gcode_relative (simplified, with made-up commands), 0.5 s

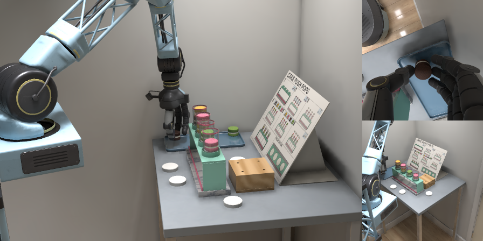R 614 414 58, 3 2 -100, 65 76 4, 36, tips 0 -30 175, 30 26 177, 0 30 178, -30 26 177. Base. Camera -34 -1367 761, 34 88 -33, 93 -37 -4

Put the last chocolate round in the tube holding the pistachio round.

G91 G1 X-6.7 Y-48.8 Z106.3 A-0.3 B0.0 C-9.4 S20.5
